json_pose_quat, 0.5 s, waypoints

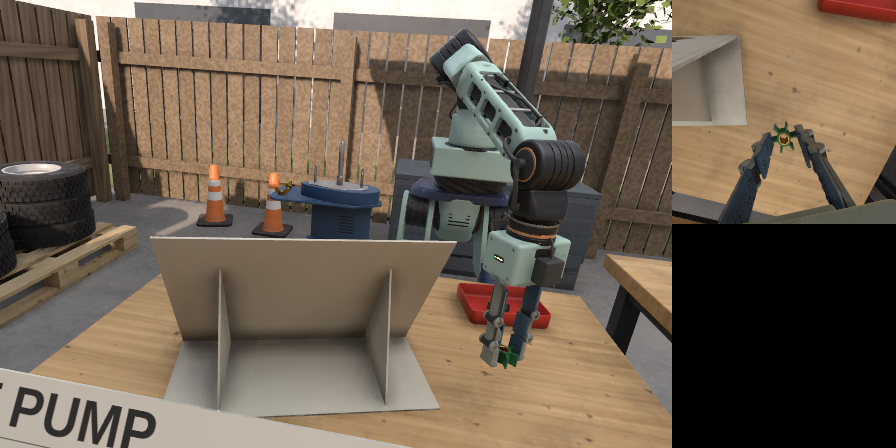R 685 5 107, 0 0 -100, -53 85 0, 40. Base. Camera 1276 -177 479, -93 -14 -33, -17 98 7
{"arm": {"position": [0.685, 0.005, 0.107], "rotation": [0.002, -0.276, 0.961, 0.000], "gripper": 0.040}, "base": [0.000, 0.000, 0.000]}

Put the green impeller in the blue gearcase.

{"arm": {"position": [0.647, -0.039, 0.305], "rotation": [0.000, -0.309, 0.951, 0.001], "gripper": 0.039}}
